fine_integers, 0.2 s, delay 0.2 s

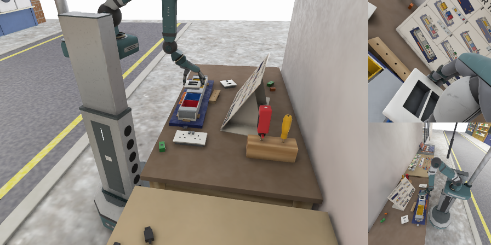R 213 -376 132, 2 0 -100, 31 -95 1, 83, tips 15 -2 125, 24 97 127, 7 94 125. Base. Camera -920 -924 688, 74 40 -54, 46 -89 -3
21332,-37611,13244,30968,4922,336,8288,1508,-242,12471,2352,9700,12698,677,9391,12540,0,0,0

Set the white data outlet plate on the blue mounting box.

21179,-37613,13250,30969,4923,376,6767,1445,879,12578,2318,9497,12752,701,8506,12472,-1714,70,-889
